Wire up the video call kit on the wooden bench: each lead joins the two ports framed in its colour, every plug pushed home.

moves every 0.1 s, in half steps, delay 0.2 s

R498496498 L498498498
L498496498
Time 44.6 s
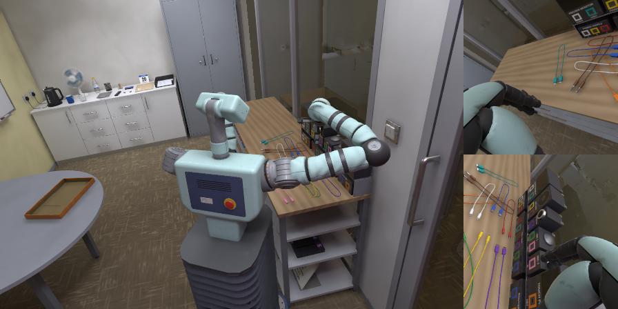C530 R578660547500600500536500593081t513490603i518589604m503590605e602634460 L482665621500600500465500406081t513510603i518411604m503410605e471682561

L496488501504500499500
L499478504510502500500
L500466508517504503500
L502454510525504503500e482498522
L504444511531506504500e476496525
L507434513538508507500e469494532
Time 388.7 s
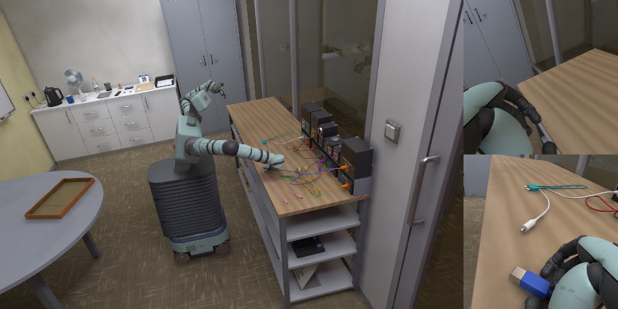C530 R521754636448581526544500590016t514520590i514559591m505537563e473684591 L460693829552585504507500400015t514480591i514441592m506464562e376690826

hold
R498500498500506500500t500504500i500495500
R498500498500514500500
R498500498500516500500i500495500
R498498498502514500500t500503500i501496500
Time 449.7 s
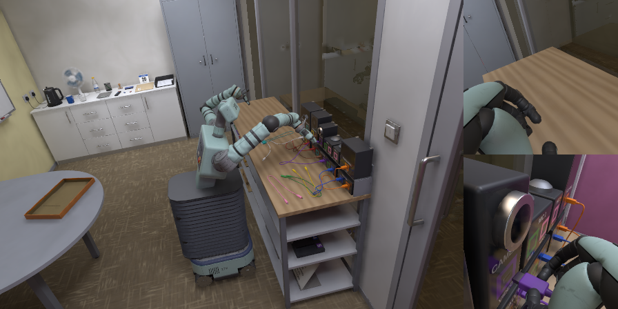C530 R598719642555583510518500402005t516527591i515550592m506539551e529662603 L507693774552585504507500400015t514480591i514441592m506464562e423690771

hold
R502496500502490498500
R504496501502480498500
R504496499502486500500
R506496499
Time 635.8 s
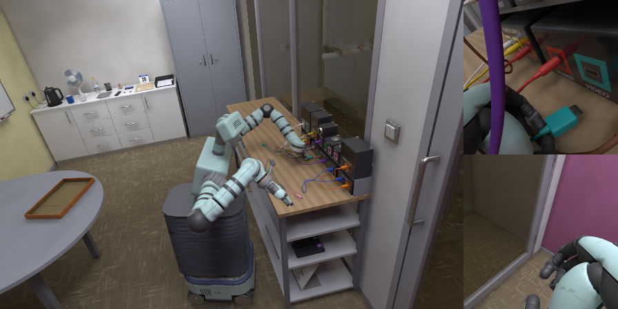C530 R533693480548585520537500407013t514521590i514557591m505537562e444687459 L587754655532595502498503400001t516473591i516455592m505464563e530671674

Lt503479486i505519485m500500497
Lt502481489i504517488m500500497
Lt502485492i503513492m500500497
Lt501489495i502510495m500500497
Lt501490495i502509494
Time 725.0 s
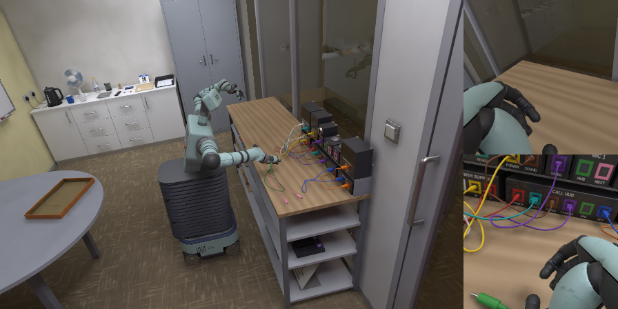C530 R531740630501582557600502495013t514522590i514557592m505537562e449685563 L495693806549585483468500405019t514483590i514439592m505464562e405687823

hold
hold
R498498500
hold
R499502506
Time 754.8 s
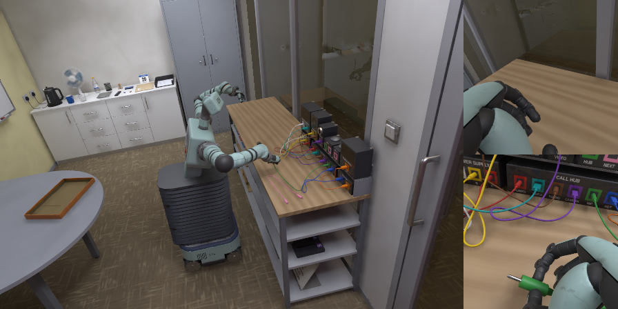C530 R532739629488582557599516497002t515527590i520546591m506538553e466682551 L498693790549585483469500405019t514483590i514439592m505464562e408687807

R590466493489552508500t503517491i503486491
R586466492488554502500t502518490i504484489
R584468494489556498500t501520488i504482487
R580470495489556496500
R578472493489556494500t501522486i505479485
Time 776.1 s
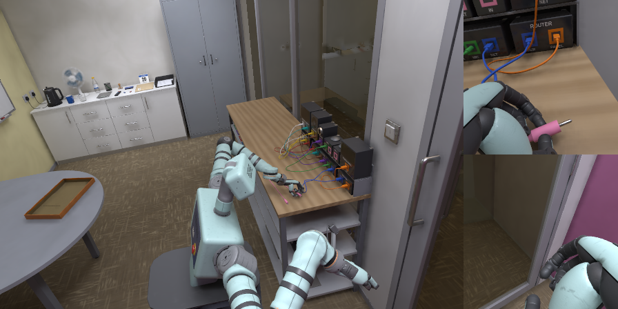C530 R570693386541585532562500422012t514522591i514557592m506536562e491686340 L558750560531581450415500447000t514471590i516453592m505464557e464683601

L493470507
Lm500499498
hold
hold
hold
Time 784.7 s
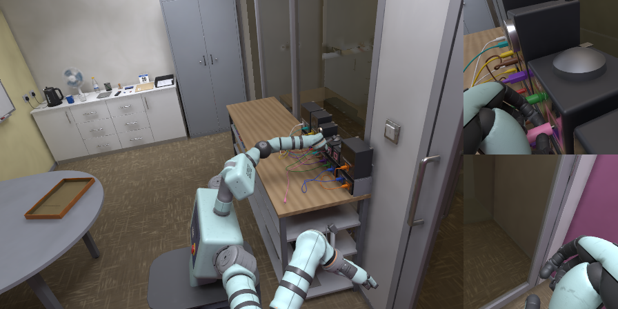C530 R570693387541585532562500422012t514522591i514557592m506536562e491686340 L609720615556582510518500402001t512470589i516452592m505461552e515684576

L489496496t500502500i499499499
L481496497t500503500i500498499
L475498497t500503500i500497499
L475498497t501501500
L475498497i500498500m500501503
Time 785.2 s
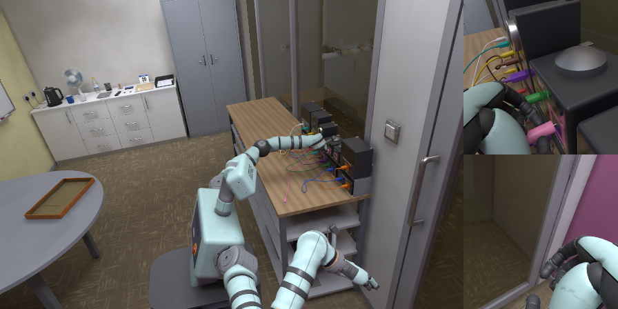C530 R571693386541585532562500422012t514522591i514557592m506536562e491686340 L608720614556582510518500402005t512473589i515449592m505462553e512682579

L477498496t502500501m500500505
L486498499m500500505
Lm500500505
Lm500501504
L498498498500502500500m500501504
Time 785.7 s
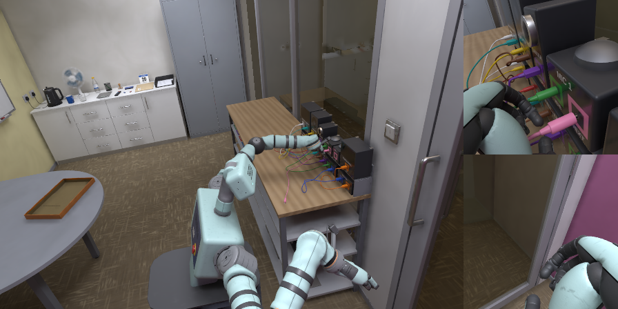C530 R570693386541585532562500422012t514522591i514557592m506536562e491686340 L602721613556582510518500402008t514474590i515446592m505462557e507680583

hold
hold
hold
Lt501498501i500504500
L498496500t501496501i501506500
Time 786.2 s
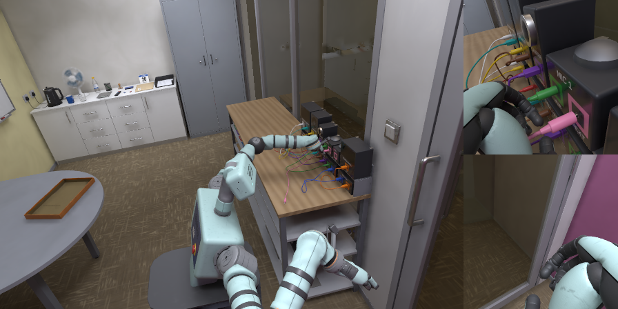C530 R570693386541585532562500422012t514522591i514557592m506536562e491686340 L602721613556582510517500401007t514474590i515446592m505463562e506680583

hold
L498496500i500504500
Lt500498500
Lt500500499i500501499
Lt500496497i501506497m500500499
Lt501491494i502511493m500500497
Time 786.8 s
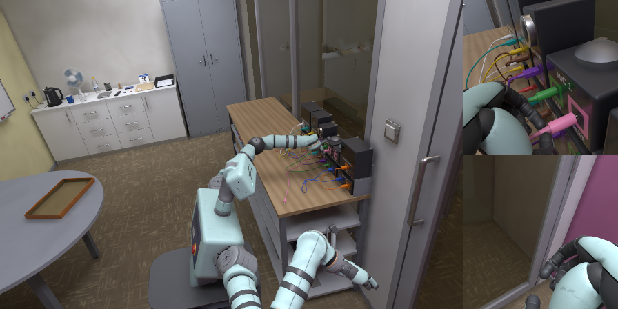C530 R570693386541585532562500422012t514522591i514557592m506536562e491686340 L602721614556582510517500401000t515470591i515452592m505463562e507680583

L498496500t502488493i503514492
Lt501490495i501511494m500500497
L500496498500500500500t500492496i500509495m500500497
Lt500495498i500506497
L500496500t500496499i500505498m500500497
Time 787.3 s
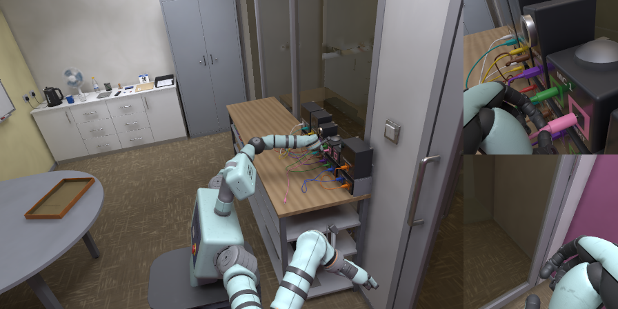C530 R570693386541585532562500422012t514522591i514557592m506536562e491686340 L602721614556582510517500401000t515469589i517455591m505463559e507680583

L502496500t500497499i500504498
L506496499t501498499i501503498m500500498
L510498498i501503499
L512498498t500498500m500500501
L516498497i500503500
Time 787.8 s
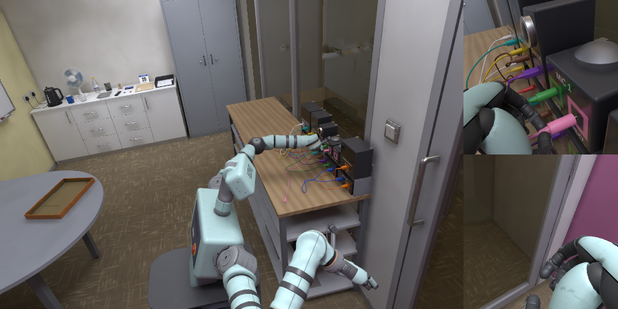C530 R570693386541585532562500422012t514522591i514557592m506536562e491686340 L603720614556582510517500402000t514470590i516455591m505463555e507681582

L518498497
Lm500500501
Lt501498499m500500501
Li500502500m500500502
Lt501499500m500500502
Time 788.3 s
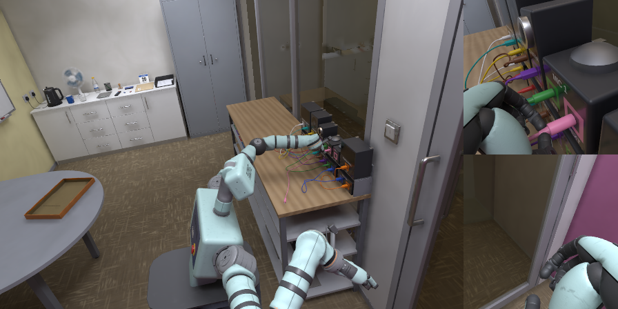C530 R570693386541585532562500422012t514522591i514557592m506536562e491686340 L604720614556582510518500402000t514470590i516455591m506463556e509681581

hold
L508498499t501501500i500499500m500500502
L504496499t500505500i499493500
L500496500t500508501i499489500m500500502
L496494501i499490501m500500502
L490494500t500504500
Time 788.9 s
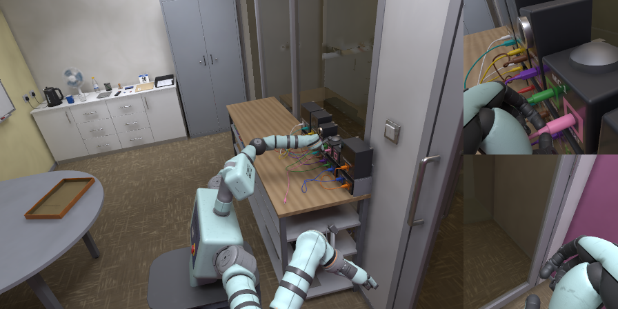C530 R570693386541585532562500422012t514522591i514557592m506536562e491686340 L604720614556582510518500402000t515471591i516454591m506463559e509681581

L484490499t500502499m500500502
L482480499
L479470498
L472458493
L462454491500504500500
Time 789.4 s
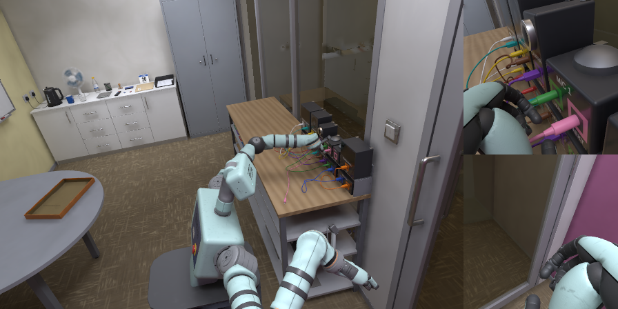C530 R570693386541585532562500422012t514522591i514557592m506536562e491687340 L602718614556582510517500401013t514478590i514442592m506463562e506679583

L451474477500520492500
L444500462501538484500
L444516454498550480500
L448524449496554478500
L444530441498556480500
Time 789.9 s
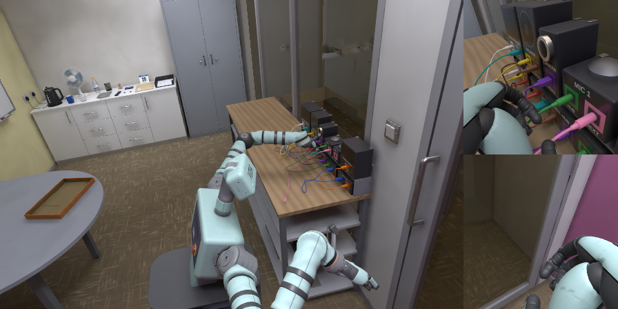C530 R571693386541585532562500422012t514522591i514557592m506536562e491686340 L593711609560580504507500400013t514478590i514442592m506463562e490676592

L439534434501556484500
L434534431504554487500
L432534429506554491500
L434536429507552495500
L433538427508552499500
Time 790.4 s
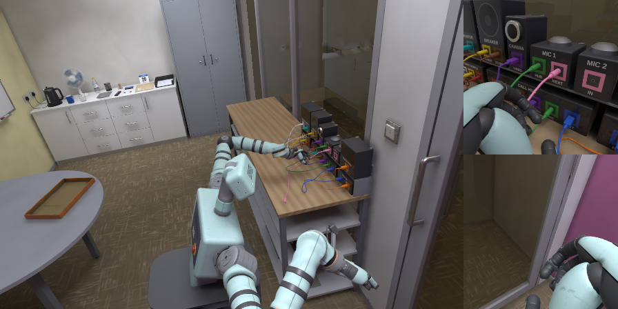C530 R570693386541585532562500422012t514522591i514557592m506536562e491686340 L576720590567568469454505411013t514478590i514442592m506463562e464681600

L433538427509552502500
L434536429509552506500
L434538429510554510500
L436536431509556515500
L440534432509556517500
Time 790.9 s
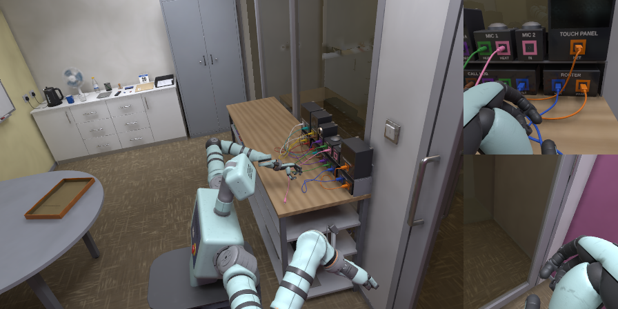C530 R570693386541585532562500422012t514522591i514557592m506536562e491686340 L557731570546571448418512444013t514478590i514442592m506463562e449683600

L445532433509552517500
L455524445507544515500
L468514461506532509500
L482506481503516506500
hold
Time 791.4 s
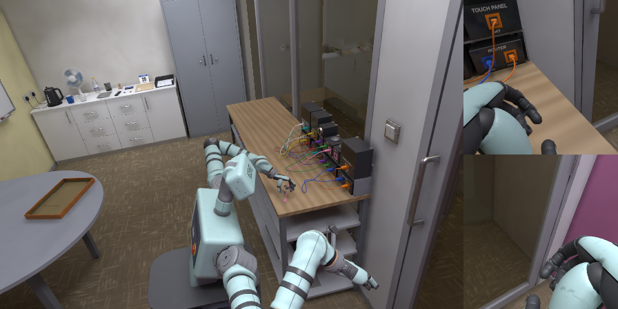C530 R570693386541585532562500422012t514522591i514557592m506536562e491686340 L541740553508580441401502489013t514478590i514442592m506463562e448682599

hold
hold
hold
hold
L500500500
hold
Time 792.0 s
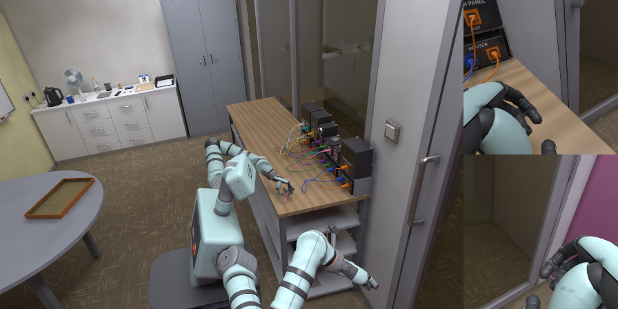C530 R570693386541585532562500422012t514522591i514557592m506536562e491686340 L538741550502581442400500496013t514478590i514442592m506463562e449682600

hold
hold
B499503497
B496512489
B491525478
B487538467
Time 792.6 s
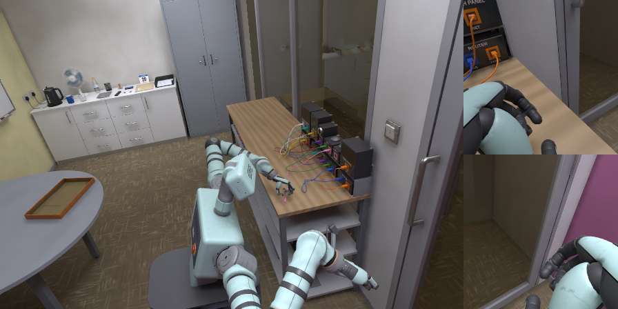C530 R570693386541585532562500421012t514522591i514557592m506536562e490686341 L539742550502581442400500496013t514478590i514442592m506463562e449682600

B484548459
B482554453
B482556451
B482555452
B483551455
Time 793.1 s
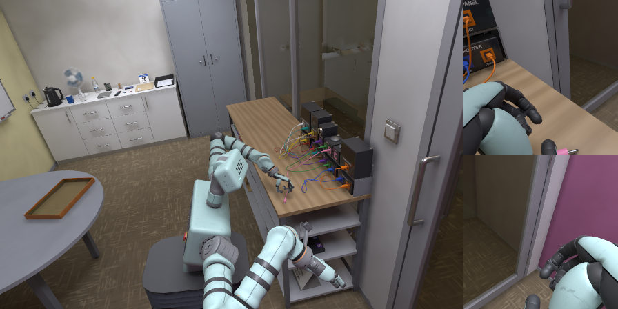C530 R548693390545585526551500414012t514522591i514557592m506536562e463686355 L538742557495581442400500509013t514478590i514442592m506463562e456682618

B486544462
B489533471
B493520482
hold
hold
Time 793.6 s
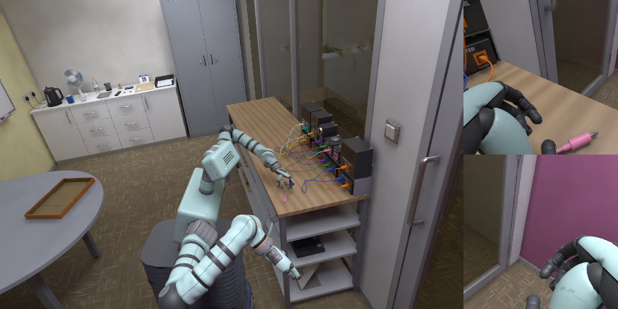C530 R523692399549585519537499407012t514522591i514557592m506536562e434686377 L540742565486581443403500525013t514478590i514442592m506463562e469682637

hold
hold
hold
hold
hold
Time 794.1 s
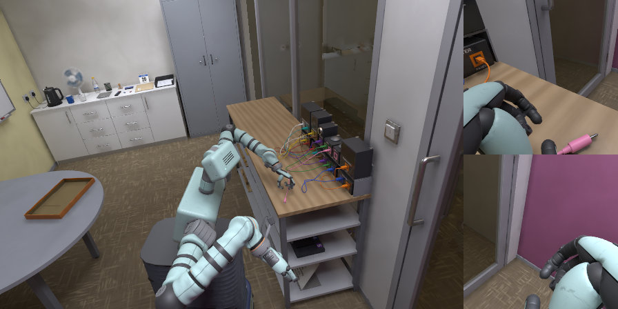C530 R522693398549585519536500407012t514522591i514557592m506536562e432686378 L540742564485581444403500526013t514478590i514442592m506463562e470682638

hold
L495506487
L494516477500498500500
L492524469
L489528463500498500500
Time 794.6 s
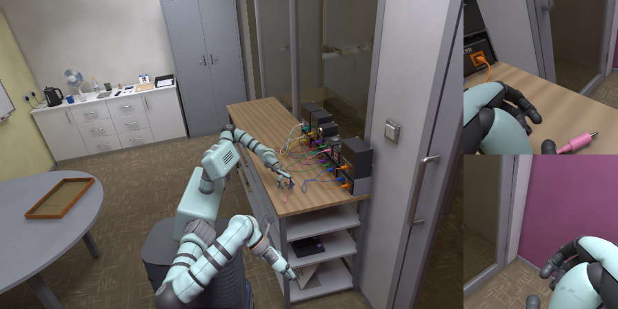C530 R521693398549585518536500407012t514522591i514557592m506536562e432686378 L540742563485581444403500526013t514478590i514442592m506463562e470682638

L490528467
L494526477
L496524489
L495518495
L498510498
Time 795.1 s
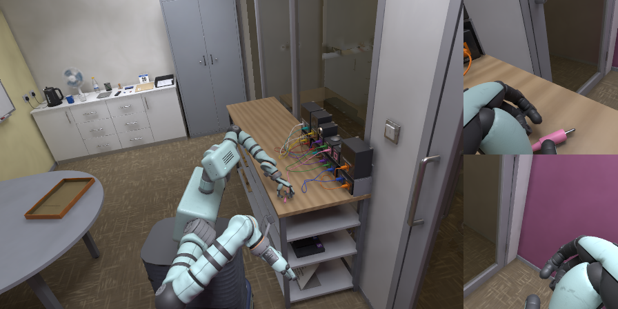C530 R521693398549585518536500407012t514522591i514557592m506536562e432686378 L538751555486581444403500524013t514478590i514442592m506463562e479684637

L498504500
hold
L498500500
hold
hold
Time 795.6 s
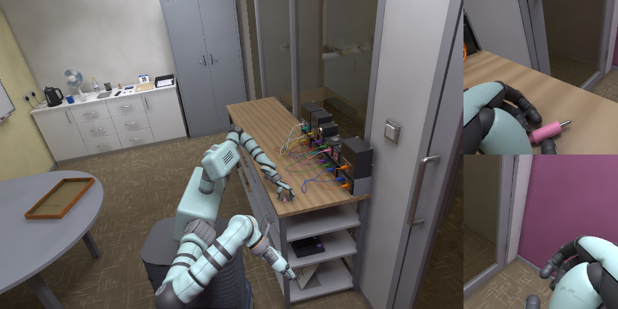C530 R521693398549585518536500407012t514522591i514557592m506536562e432686378 L538754554486581444403500524013t514478590i514442592m506463562e481685637

Lt500498500i500503500
Lt500495500i500505500
L496498501
L496498501500498498500i500505500
Li500505500
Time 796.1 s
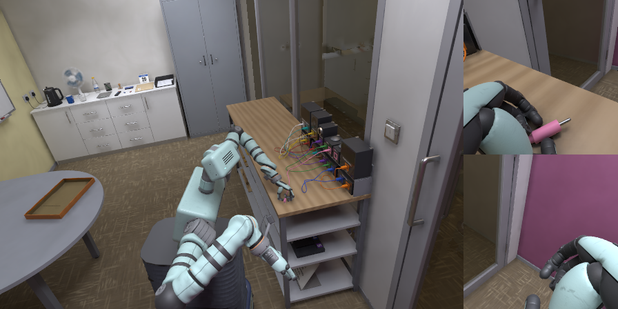C530 R521693398549585518536500407012t514522591i514557592m506536562e432686378 L538754554486581444403500524009t514476590i515446592m506463562e481686637

Li500505500
Li501505500
Lt500503500i501505500
Lt501493497i502507496m500500499
Lt502483491i503514489m500500497
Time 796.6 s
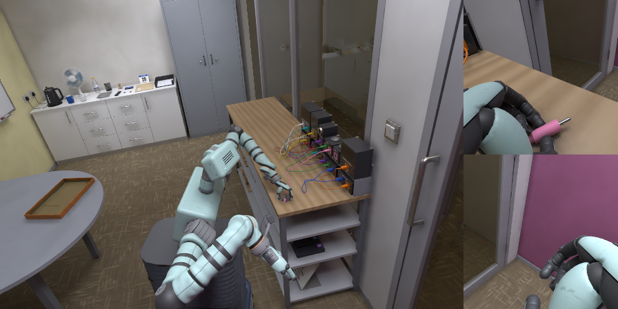C530 R521693398549585518536500407012t514522591i514557592m506536562e432686378 L538754554487582444403500523004t514474590i515452592m506463562e480685637

L498496500t503481490i503514489
L498488502500502500500t502485492i502512492m500500497
L498480502t502484492i502513492m500500497
L499468506500502500500t502488495i502510495
L502456512t501490496i501509496m500500497
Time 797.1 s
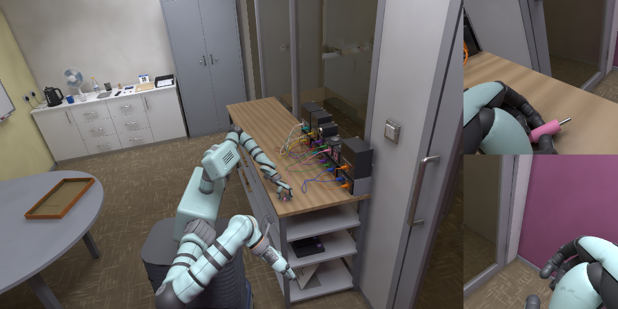C530 R521693398549585518536500407012t514522591i514557592m506536562e432686378 L538753555486582444403500524001t515472589i516454590m506463558e480685637

L503450516
L501454516t502490495i501510494m500500498
L500472510m500500498
hold
L500496500
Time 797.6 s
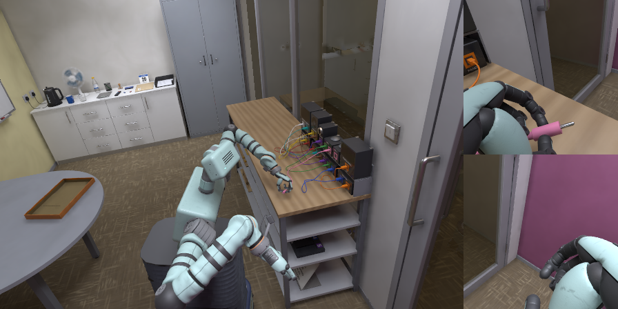C530 R521693398549585518536500407012t514522591i514557592m506536562e432686378 L539742558486582444403500525001t513472590i517454592m506463555e473682638

Li502509494m500499499
L498492500
L496468501500492498500
L498440502500482498500
L506424511503470504500
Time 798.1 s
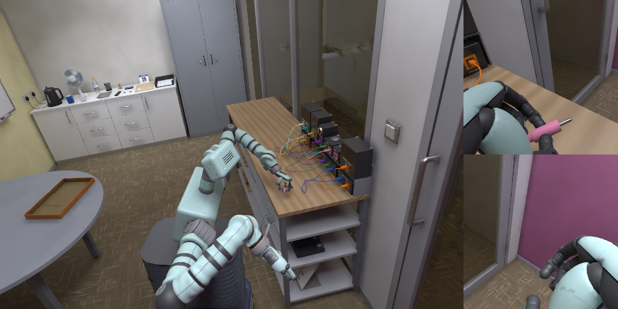C530 R521693398549585518536500407012t514522591i514557592m506536562e432686378 L539740558486582444403500524002t515472590i516454592m506462553e472682638

L519422523506460509500t502487494i502512492
L532444539505452515500t503485493i503514491
L540472547504448522500t503483491i503515489
L540484549504448522500t503481489i503517487
L537488546503446518500t503479487i504519485
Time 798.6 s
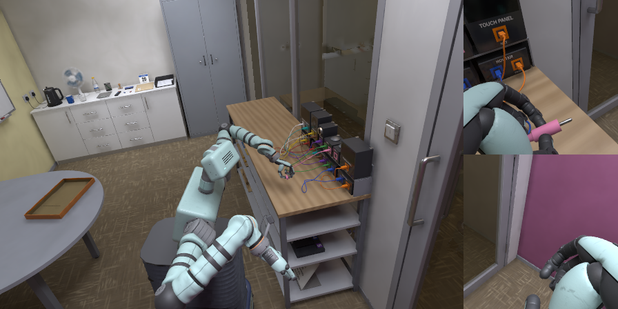C530 R521693398549585518536500407012t514522591i514557592m506536562e432686378 L545724565499583444401491488001t515472590i516454591m506462553e467679638

L534488542503444516500i505520484
L532488541505444513500
L530490539506444509500
L529490537505444505500
L527490534506442501500
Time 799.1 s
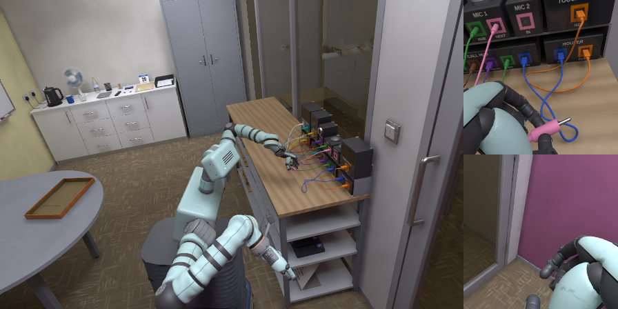C530 R521693398549585518536500407012t514522591i514557592m506536562e432686378 L555721577514585450423478441001t514471590i516454591m506462553e475680637

L524492528511442496500e554500482
L523494524513444495500
L529492523515444495500
L552496525515446495500
L578498524515450495500
